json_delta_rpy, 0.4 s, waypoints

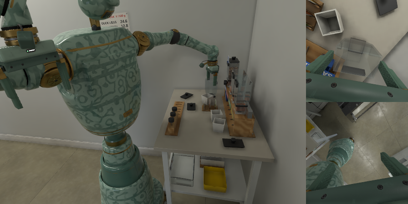R 250 -341 456, 0 0 -100, 0 -100 0, 110. L 283 711 120, 0 0 -100, -68 73 0, 109. Base. Camera 730 -490 610, -58 68 -45, 79 61 -10

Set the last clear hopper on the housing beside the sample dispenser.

{"right": {"position": {"x": 0.1, "y": -0.2, "z": -0.1}}, "left": {"position": {"x": -0.2, "y": -0.7, "z": 3.7}, "grip": 0.79}, "base": {"forward": -0.1, "left": -0.1, "turn_left": 0.0}}
